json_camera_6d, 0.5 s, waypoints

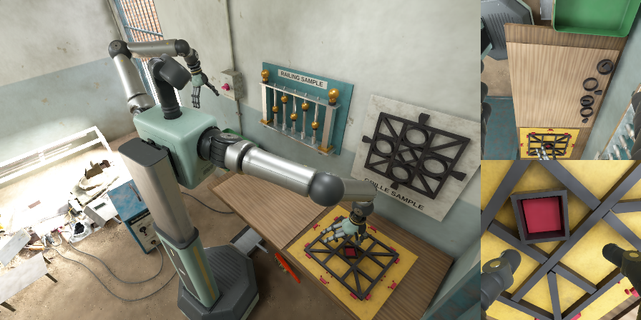R 473 355 1069, 4 77 64, -99 -5 12, 74, tips 0 -46 145, 23 102 129, 0 46 147, -23 102 129. L -188 -341 1357, 26 79 55, 73 -54 42, 126, tips 0 76 145, 23 -74 147, 0 -74 147, -23 -74 147. Base. Camera 1058, -10 -77 -63
{"right": {"position": [0.473, 0.355, 1.069], "rotation": [-0.124, 0.639, -0.759, -0.992, -0.049, 0.121], "gripper": 0.074, "thumb": [0.000, -0.046, 0.145], "index": [0.023, 0.102, 0.129], "middle": [0.000, 0.046, 0.147], "ring": [-0.023, 0.102, 0.129]}, "left": {"position": [-0.188, -0.341, 1.357], "rotation": [-0.632, -0.293, 0.718, 0.729, -0.540, 0.421], "gripper": 0.126, "thumb": [0.000, 0.076, 0.145], "index": [0.023, -0.074, 0.147], "middle": [0.000, -0.074, 0.147], "ring": [-0.023, -0.074, 0.147]}, "base": [0.000, 0.000, 0.000]}

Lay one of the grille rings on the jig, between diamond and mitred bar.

{"right": {"position": [0.398, 0.246, 1.203], "rotation": [-0.167, 0.683, -0.711, -0.984, -0.066, 0.168], "gripper": 0.084, "thumb": [0.000, -0.052, 0.145], "index": [0.023, 0.102, 0.129], "middle": [0.000, 0.049, 0.147], "ring": [-0.023, 0.102, 0.129]}, "left": {"position": [-0.188, -0.341, 1.357], "rotation": [-0.632, -0.292, 0.718, 0.729, -0.540, 0.421], "gripper": 0.126, "thumb": [0.000, 0.076, 0.145], "index": [0.023, -0.074, 0.147], "middle": [0.000, -0.074, 0.147], "ring": [-0.023, -0.074, 0.147]}, "base": [0.000, 0.000, 0.000]}
